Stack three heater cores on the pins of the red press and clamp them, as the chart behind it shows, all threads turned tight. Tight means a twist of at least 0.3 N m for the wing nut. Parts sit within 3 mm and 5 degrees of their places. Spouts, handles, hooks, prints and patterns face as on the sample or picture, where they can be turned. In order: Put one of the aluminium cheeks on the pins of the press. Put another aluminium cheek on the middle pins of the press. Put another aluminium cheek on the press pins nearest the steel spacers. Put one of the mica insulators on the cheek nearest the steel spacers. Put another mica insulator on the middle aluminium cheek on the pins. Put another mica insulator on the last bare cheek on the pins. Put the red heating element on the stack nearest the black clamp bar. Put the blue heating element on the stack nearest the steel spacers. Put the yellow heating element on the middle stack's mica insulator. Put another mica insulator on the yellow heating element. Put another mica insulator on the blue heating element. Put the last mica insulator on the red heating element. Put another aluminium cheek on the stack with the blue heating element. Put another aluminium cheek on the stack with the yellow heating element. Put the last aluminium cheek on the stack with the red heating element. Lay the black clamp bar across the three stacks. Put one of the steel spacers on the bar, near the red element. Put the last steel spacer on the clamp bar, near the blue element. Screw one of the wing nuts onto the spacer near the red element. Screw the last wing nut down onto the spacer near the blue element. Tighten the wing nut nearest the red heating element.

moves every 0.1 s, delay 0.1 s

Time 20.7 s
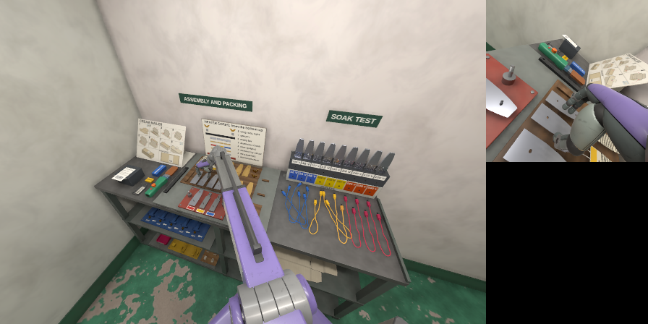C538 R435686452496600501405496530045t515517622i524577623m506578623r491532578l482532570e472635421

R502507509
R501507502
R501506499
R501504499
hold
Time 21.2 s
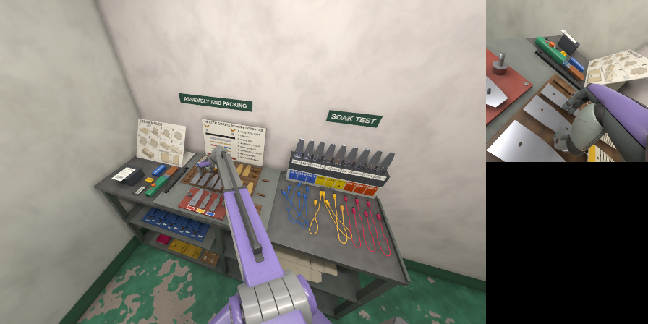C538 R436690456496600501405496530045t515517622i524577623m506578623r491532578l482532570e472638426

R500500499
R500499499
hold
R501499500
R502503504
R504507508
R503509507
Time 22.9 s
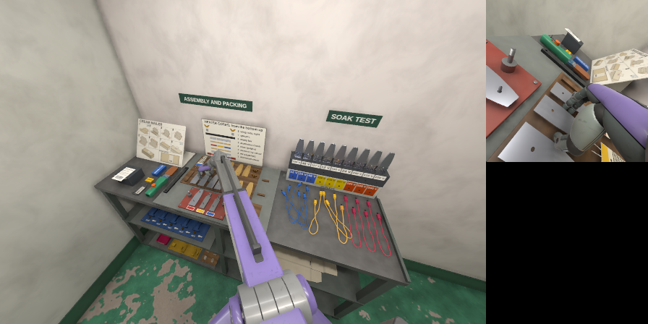C538 R435695451496600501405496530045t515517622i524577623m506578623r491532578l482532570e471643422

R497500489
hold
R500500496t501500500
hold
Rt501503500i500497500m500496500
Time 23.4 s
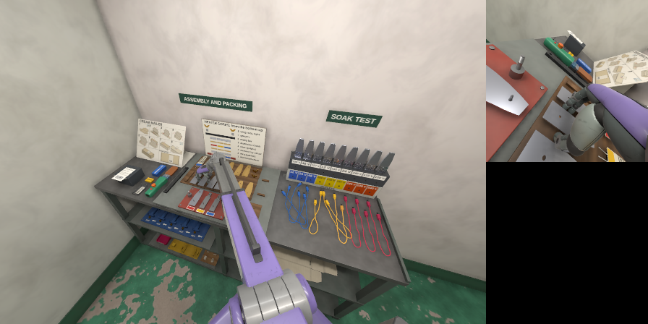C538 R433695447496600501405496530045t514517622i524577623m506578623r491532578l482532570e470643418

Rt501505500i500495500m500495500
Rm500495500
Rt501504500i500496500m500494500
Rt501502499i500501500m500498499
Rt501507499i500498500m500497499r500499497l501500499
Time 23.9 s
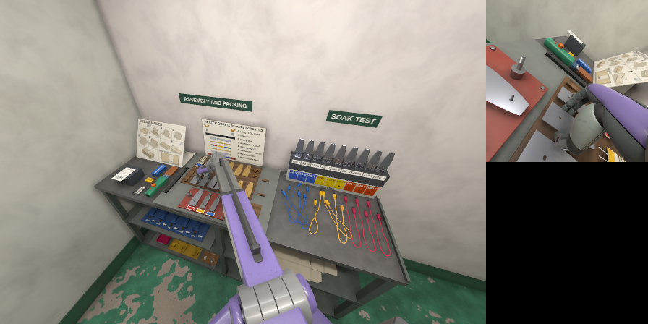C538 R433695447497600501405496530039t514519622i524573623m506573623r491532578l482532570e470643418

Rt501510498i499497500m500496499r500499496l502499496
Rm500496499r500499496
Rt501510498i500495499m500494498r500499496l502499496
Rr500499496l501499496
Rr500499496l501499496
Rr500499496l501499496
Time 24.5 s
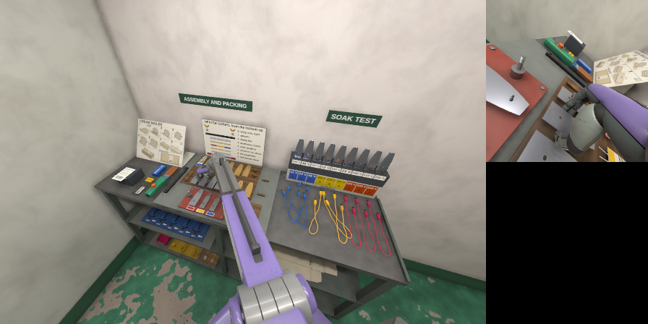C538 R433695447496600501405496530037t515520622i524572623m507573623r492530573l483530564e470643418

Rr500499496l501500497
R500499500r500499496l501500498
R500495500r500499496l500501498
R501490500
R501484499t500510498r500500496l500501499
R501479497
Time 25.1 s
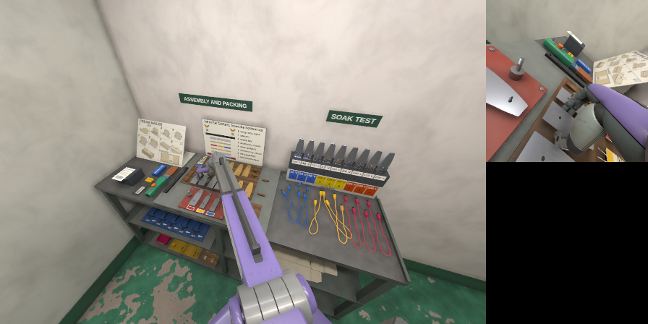C538 R433694447496600501405496530037t515520622i524572623m507573623r492528567l483530558e470641418

R502472491
R504468483r500500497l500500499
R507473470
R509481460
R510492450
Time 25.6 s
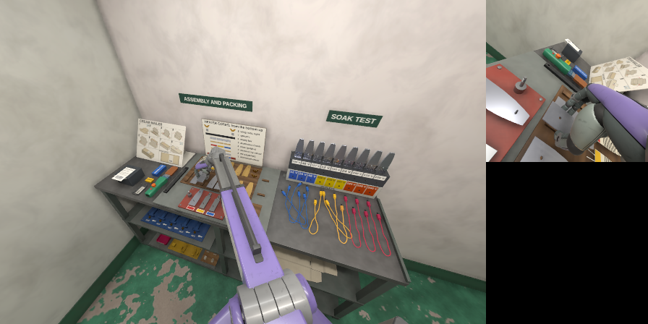C538 R435682441496600501405496530037t515520622i524572623m507573623r492528564l483531556e472631412

R511499444500500500500
R512505441501500500500
R512508443
R511510450501500500500
R509510460501500499500
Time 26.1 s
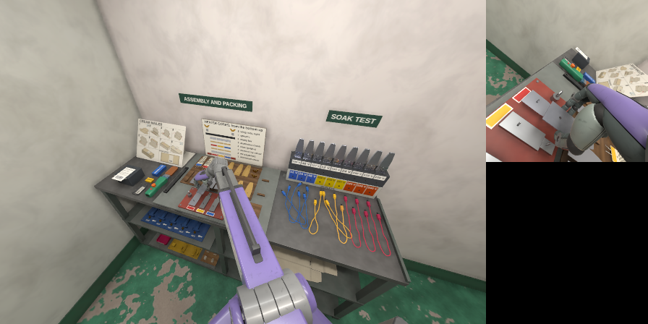C538 R440682416496600503405495531037t515520622i524572623m507573623r492528564l483531556e478631386

R506509474
R503509485
R501508494
R501506498
R501505500
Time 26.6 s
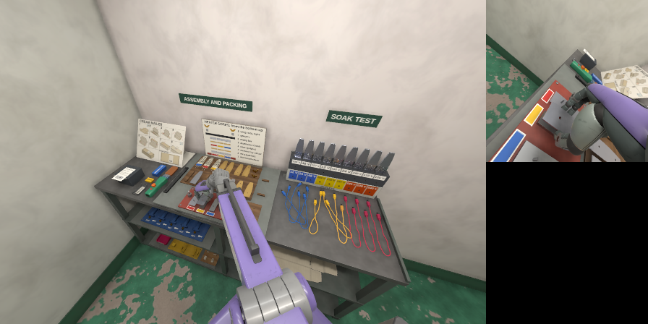C538 R443687404497600504405496531037t515520622i524572623m507573623r492528564l483531556e480635373

R501505500
R500503500
R500501500
hold
hold
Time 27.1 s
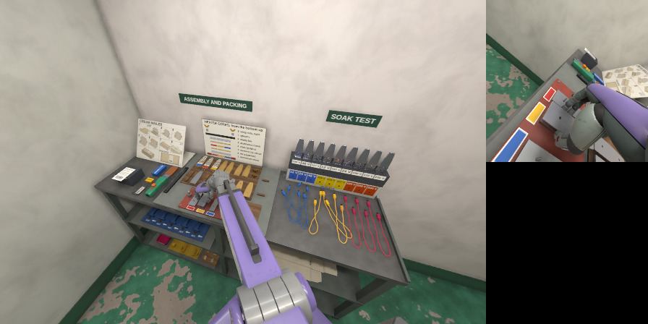C538 R443689404497600504405496531037t515520622i524572623m507573623r492528564l483531556e480636373

hold
R501501500500501500500
R501502500
R501503500500501501500
R500503500
R500503500500501500500
R500503499
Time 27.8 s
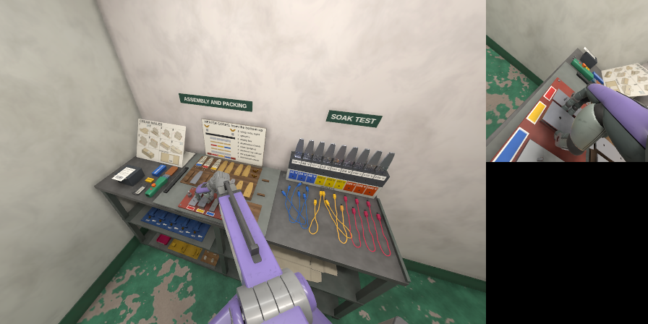C538 R443690404496600504405495532037t515520622i524572623m507573623r492528564l483531556e481637373

R501504499
R501505500
R501507500
R500507500
hold
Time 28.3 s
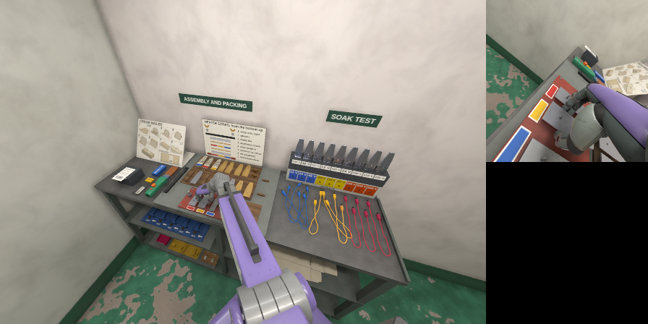C538 R443693404497600504405496532037t515520622i524572623m507573623r492528564l483531556e480639373

R500501500
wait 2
R502499499t501505499i500498500m500497500
Rt500501500i499500500m500501500r499500500
Rt500499500i500501500r500500501
R501499500r501500500
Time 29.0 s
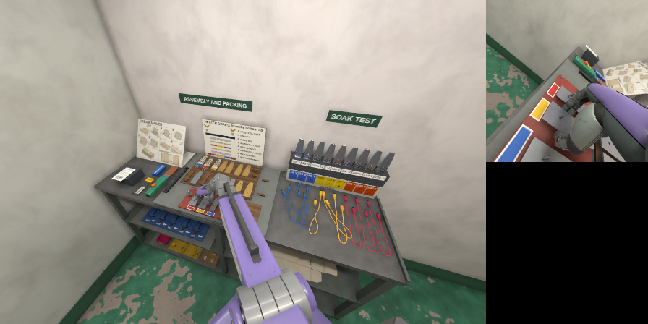C538 R443694403497600504405496532039t515520622i524573623m507574623r492528564l483531556e481640373

R501493500t500499500i500501500m500501500r500500499
R501486500t500499500i500501500r500500499
R503483502t500498500i500502500m500502500
R506484506m500503500r500500503l500500506
R513488514t500499500i500502500r499502509l500500505
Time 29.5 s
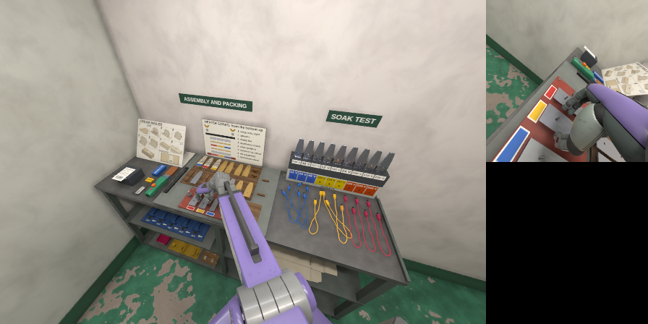C538 R443690404497600504405496532042t515518622i524575623m507575623r492528564l483531556e481637373

R521492523l500501509
R529496532499499500500r499501504l500501505
R534498538i500501500r500500504l499502505
R537499542499499500500r500501503l499501504
R537499542r500501503l500501502
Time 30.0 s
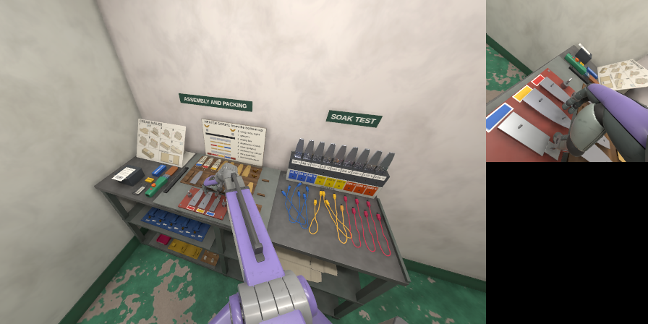C538 R454686416497600503405496532046t514517622i524577623m507578623r492530574l482532565e489635385

R538499543500499500500r500501503l500500504
R538499542500499500500
R535499539
R531500535
R524502527500500500500
